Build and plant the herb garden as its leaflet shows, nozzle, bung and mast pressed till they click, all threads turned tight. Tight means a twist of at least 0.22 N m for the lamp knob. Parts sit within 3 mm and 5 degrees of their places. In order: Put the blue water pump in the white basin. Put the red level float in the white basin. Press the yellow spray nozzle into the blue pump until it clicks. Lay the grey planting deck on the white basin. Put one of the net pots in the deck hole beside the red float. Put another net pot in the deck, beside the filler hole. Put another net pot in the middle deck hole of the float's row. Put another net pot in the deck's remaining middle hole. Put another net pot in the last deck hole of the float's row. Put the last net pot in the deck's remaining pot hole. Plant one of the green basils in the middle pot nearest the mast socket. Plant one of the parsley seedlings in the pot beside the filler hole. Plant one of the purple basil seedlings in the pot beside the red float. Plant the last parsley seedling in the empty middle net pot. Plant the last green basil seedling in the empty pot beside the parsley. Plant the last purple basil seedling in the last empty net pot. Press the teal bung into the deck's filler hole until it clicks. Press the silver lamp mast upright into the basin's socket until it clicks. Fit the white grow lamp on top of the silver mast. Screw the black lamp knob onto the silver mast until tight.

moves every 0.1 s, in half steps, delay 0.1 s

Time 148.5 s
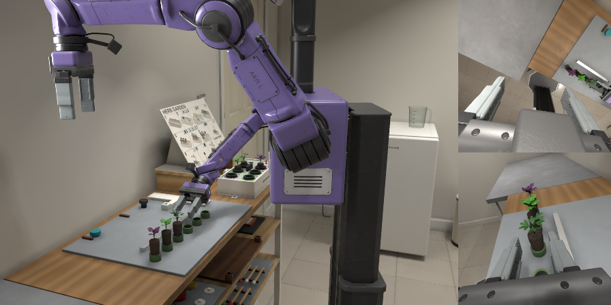C514 R458634572465538415408500538044e533563657 L416536479500600500508500600094e496489453

R479522450498500500500
R482520457
R489512473
R495506484500500500500
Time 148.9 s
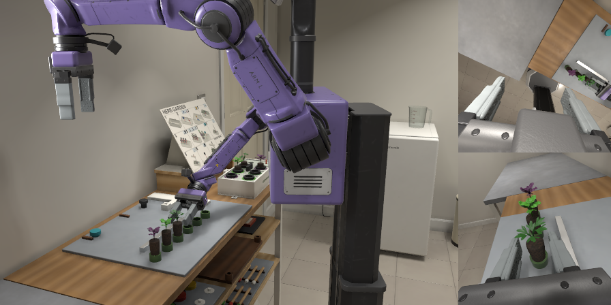C514 R455637565465537414408500538044e527567655 L416537479500600500508500600094e496489453

hold
R500500498500500500480
hold
hold
